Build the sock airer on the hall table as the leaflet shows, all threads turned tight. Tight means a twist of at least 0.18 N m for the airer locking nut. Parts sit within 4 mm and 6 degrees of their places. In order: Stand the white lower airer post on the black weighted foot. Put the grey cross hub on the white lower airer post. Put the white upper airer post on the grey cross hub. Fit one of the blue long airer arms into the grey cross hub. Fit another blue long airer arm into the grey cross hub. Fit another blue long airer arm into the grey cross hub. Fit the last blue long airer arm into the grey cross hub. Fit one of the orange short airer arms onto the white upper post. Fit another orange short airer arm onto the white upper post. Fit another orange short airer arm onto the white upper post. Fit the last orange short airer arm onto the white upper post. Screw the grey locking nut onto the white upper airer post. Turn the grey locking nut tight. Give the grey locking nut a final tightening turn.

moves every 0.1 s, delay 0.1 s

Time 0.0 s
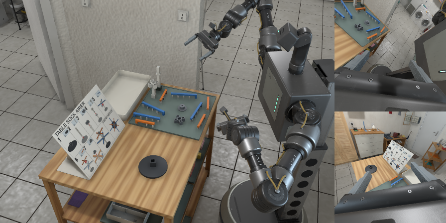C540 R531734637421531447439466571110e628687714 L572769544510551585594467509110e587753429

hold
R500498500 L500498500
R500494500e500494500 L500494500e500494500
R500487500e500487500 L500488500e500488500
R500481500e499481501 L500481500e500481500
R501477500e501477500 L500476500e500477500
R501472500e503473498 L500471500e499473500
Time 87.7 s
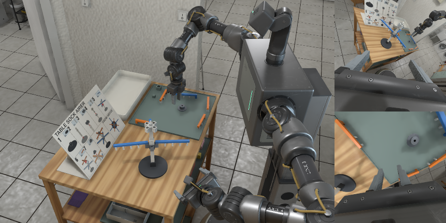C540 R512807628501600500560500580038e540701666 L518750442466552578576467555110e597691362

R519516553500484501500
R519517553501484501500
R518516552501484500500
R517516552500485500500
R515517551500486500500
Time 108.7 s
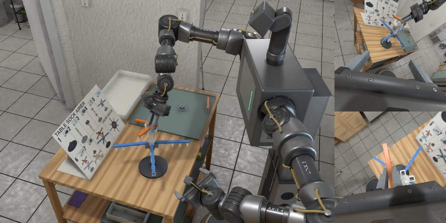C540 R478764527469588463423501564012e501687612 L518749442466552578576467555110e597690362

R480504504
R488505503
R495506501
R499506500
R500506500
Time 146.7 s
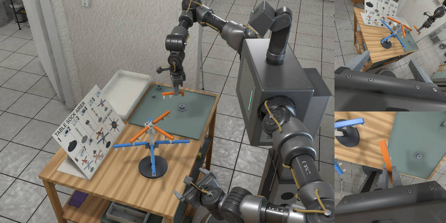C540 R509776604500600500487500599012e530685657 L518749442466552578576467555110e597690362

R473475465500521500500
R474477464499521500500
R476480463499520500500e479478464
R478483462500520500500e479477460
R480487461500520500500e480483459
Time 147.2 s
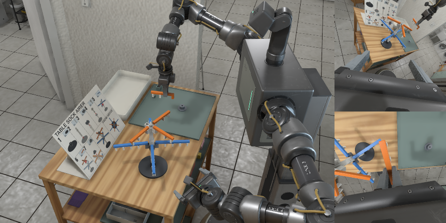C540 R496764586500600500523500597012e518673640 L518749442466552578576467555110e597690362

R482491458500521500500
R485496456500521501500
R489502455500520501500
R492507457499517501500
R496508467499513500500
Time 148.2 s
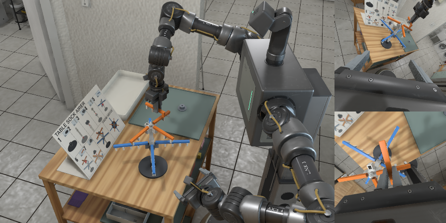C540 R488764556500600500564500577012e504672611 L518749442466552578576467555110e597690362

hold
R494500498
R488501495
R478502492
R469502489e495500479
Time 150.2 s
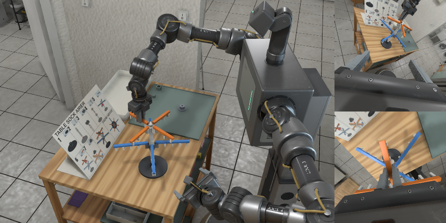C540 R468774549500600500564500577012e499680596 L518749442466552578576467555110e597690362

R500502500
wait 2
R500502500501500500540
R500502500501500500540
R500502500500500500540
R500500500500500500528
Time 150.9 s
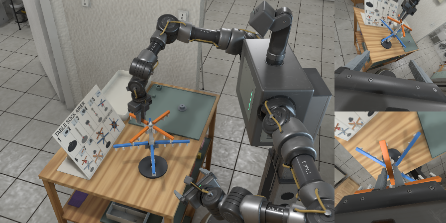C540 R468774549501600500564499577026e499680596 L518749442466552578576467555110e597690362

hold
hold
hold
hold
R500494500
R499486501
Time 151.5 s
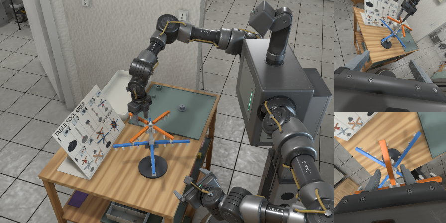C540 R468774549501600500564499577054e499680596 L518749442466552578576467555110e597690362

R498474508
R497467517
R498469531500497500500
R502479543500494500500e512481535
R512497550500489500500e514489545
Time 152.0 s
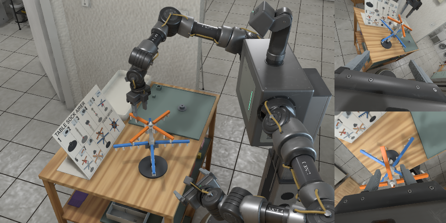C540 R467762555500600500563500578054e502672601 L518749442466552579576467555110e597690362

R520512549500485500500
R526522547500482500500
R528525544500481500500
R529526542500481500500
R530527542500481499500
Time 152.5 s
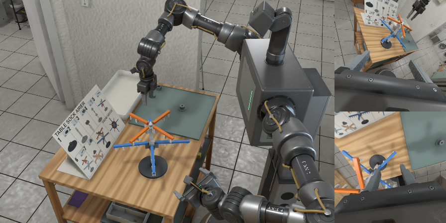C540 R477767579500600500541500591054e509672624 L518749442466552578576467555110e597690362

R530528541500482499500
R530529540500482500500
R530530540500482500500e523523538
R529530540500482500500e527530540
R529530539500482500500e530534539
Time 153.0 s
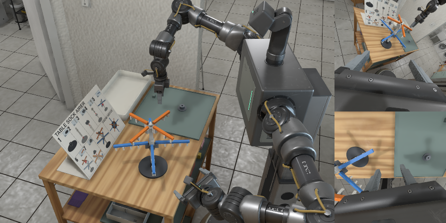C540 R492782600500600500509500600054e519681644 L518749442466552578576467555110e597690362

R530530539500481500500e532527536
R529530540500481500500e534524533
R529530540500482500500e535525531
R527531539500483500500
R526531539500482500500
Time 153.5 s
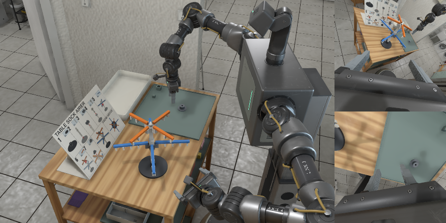C540 R506797620500600500477500597054e535695662 L518749442466552578576467555110e597690362

R525531539500482500500e537521521
R524531540500483500500
R522532540500484500500
R518532540500484501500
R513532538500486501500e521515507
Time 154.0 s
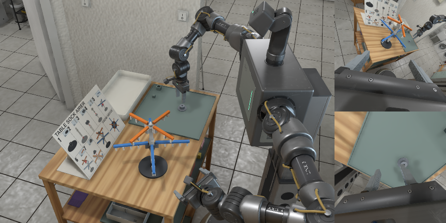C540 R518813639501600500449500586054e552705672 L518749442466552578576467555110e597691362

R506529534500488501500e512514503
R501523526500492500500
R496514516
R496506507
hold
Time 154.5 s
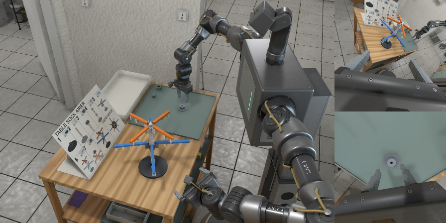C540 R521826654500600500435501576054e557710673 L518749442466552578576467555110e597690362

hold
hold
hold
R500504500
R500510499
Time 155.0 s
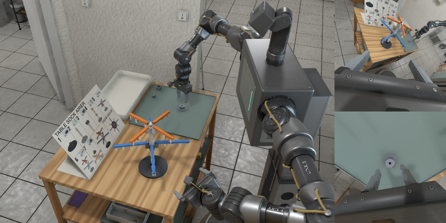C540 R521826655500600500435500576054e557710673 L518749442466552578576467555110e597690362

R500518499
R500524499
R500525499
R500523500
R500518500
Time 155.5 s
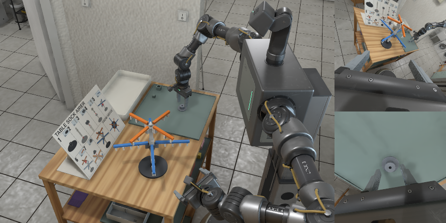C540 R521835655500600500435500576054e553715671 L518749442466552578576467555110e597690362

R500513500
R500506500
hold
hold
R500500500500500500460
R500500500500500500460
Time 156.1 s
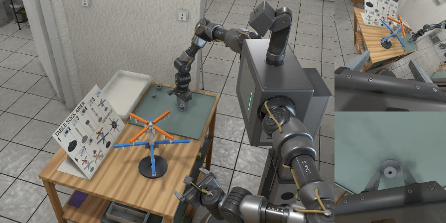C540 R521841655500600500435500576054e551719669 L518749442466552578576467555110e597690362

R500500500500500500460
R500500500500500500460
R500500500500500500465
hold
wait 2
R500493499
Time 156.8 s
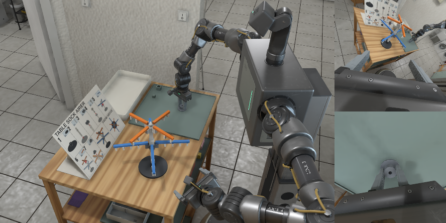C540 R521841655500600500435500576030e551719669 L518749442466552578576467555110e597690362

R500485497500498500500
R502476488500494500500
R504471477500489500500
R502469466500484500500
R499469461500481500500e490485498
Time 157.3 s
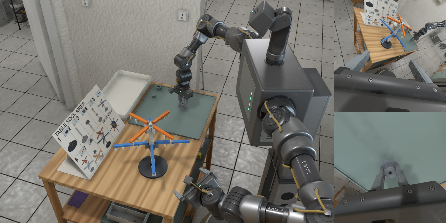C540 R521831648500600500428500569030e554714671 L518749442466552578576467555110e597690362

R494469460500479499500e483487494
R488468462500479499500e480488492
R483467463500479499500e476488489
R481466464500479500500e473484487
R480465465500480500500e472483485
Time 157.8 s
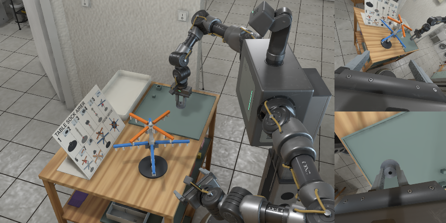C540 R516815629500600500408500539030e546708669 L518749442466552578576467555110e597690362

R480465466500480500500
R478464465500479499500
R478464466500479499500
R477464466500480500500
R476464466500480500500
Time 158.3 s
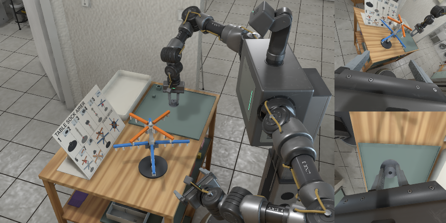C540 R506797612500600500400500504030e532699660 L518749442466552578576467555110e597690362

R476464466500479500500
R477464466500479500500
R477465466500479500500
R477467465500480500500e478474469
R479469464500480500500e479469464
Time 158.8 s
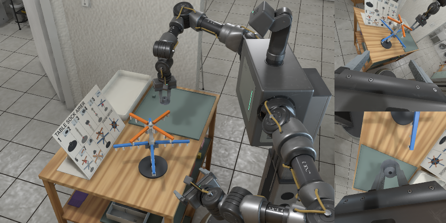C540 R494779595500600500405500468030e520688647 L518749442466552578576467555110e597690362

R479470463500479500500e481465462
R481472464500479500500e484471463
R482474462500480500500
R484477461500480500500
R485480460500479500500
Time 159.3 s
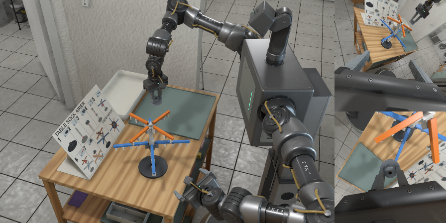C540 R484765576500600500422500437030e511673628 L518749442466552578576467555110e597690362

R487484459500479500500
R490488457500480500500
R493494457500481500500
R497499460500483500500
R499503470499487500500
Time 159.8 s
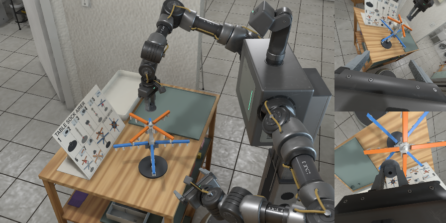C540 R479759555500600501449501414030e505668608 L518749442466552578576467555110e597690362

R501503480499492500500
R501502491499496501500
hold
R500500501500500500500
hold
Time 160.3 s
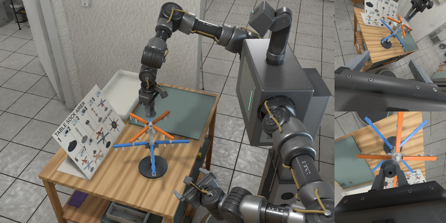C540 R479760548500600500459499409030e503668600 L518749442466552578576467555110e597690362

hold
hold
R500500496
R501501492
R502503486
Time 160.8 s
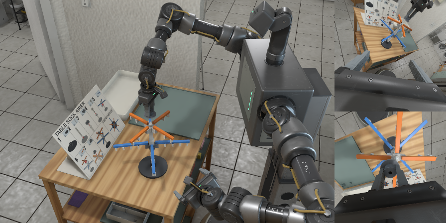C540 R479760547500600500458500409030e503669600 L518749442466552578576467555110e597690362

R502505482
R501505484
R500506489
R500506496
R501507500
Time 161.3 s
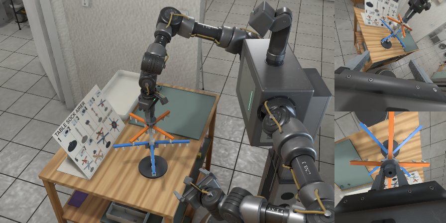C540 R480763540500600500458500409030e501671593 L518750442466552578576466555110e597690362

R500506501
R500507501
R500507500
R500507499
R500506500
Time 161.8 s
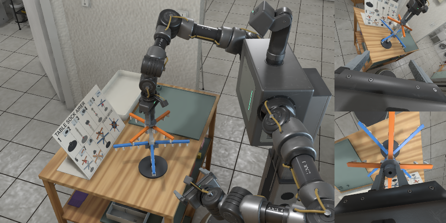C540 R480766540500600500458500409030e501673593 L518749442466552578576467555110e597690362

R500504500
hold
hold
hold
R500502501500522500500
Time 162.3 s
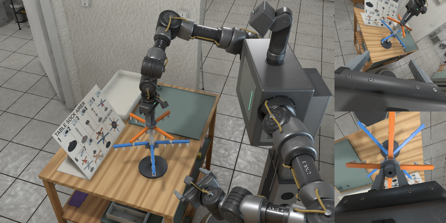C540 R480767540500600500458500409030e500674592 L518749442466552578576467555110e597690362

R500502501500544500500
R500502501500557500500e499504500
R500502501500558500500e500500498
R500502500500558500500e500500500
R500502500500558500500e500500499
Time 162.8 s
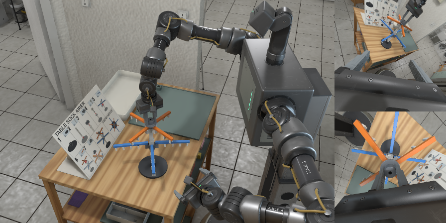C540 R480767540500600500407500464030e500675593 L518749442466552578576467555110e597690362

R500502501500558500500
R500502501500558500500e500501501
R500502501500559500500e500500501
R500502500500558500500
R500502500500557500500e500500500
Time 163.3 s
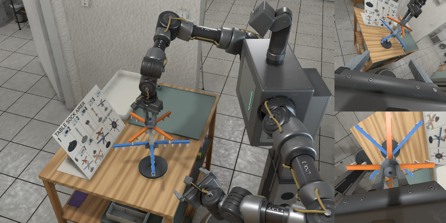C540 R480767540500600500420500560030e500675593 L518749442466552578576467555110e597690362

R500502501500557500500
R500502500500558500500e500500499
R500502501500559500500e500500500
R500502500500558500500
R500502501500558500500e500500500
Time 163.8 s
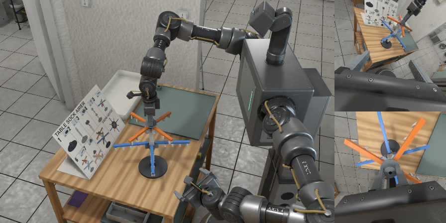C540 R480767540500600500505500600030e500675593 L518749442466552578576467555110e597690362

R500502501500559500500
R500502500500558500500e500500500
R500502500500558500500e500500500
R500502500500558500500e500500500
R500502501500558500500e500500500
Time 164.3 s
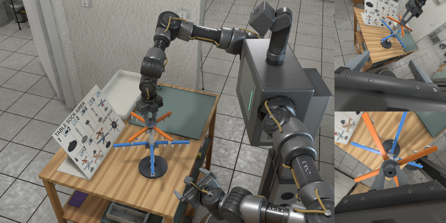C540 R480767540500600500587500549030e500675593 L518749442466552578576467555110e597690362

R500502501500558500500
R500502501500558500500e500501501
R500502500500558500500e500500500
R500502500500558500500e500500500
R500502500500557500500e500499500
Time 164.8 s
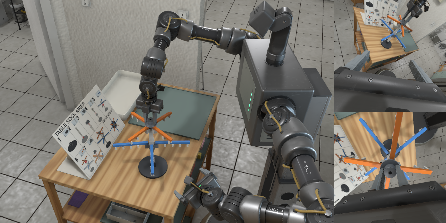C540 R480767540500600500589500454030e500675593 L518749442466552578576467555110e597690362

R500502501499558500500
R500502501499554500500e499506503
R499502501500536500500
hold
R500502500500503500500
